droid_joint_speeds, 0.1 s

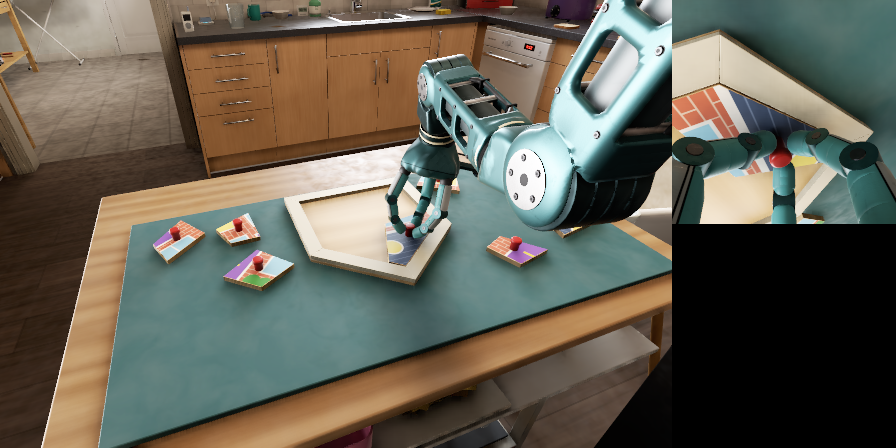R joints 15 10 90 -8 -83 -142, 424 -67 43, -18 34 -92, -58 72 38, 15, tips 0 -16 150, 11 6 152, -17 10 152. Torso joints 830. Base. Camera -10 289 436, 74 -35 -58, -44 -90 -1

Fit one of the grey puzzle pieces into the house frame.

[0.00, 0.00, 0.12, 0.00, -0.12, -0.02, 0.87, 0.000, -0.025, 0.005, 0.020, 0.009, 0.003, -0.011, 0.003, 0.001, 0.000, 0.000, 0.000, 0.00]
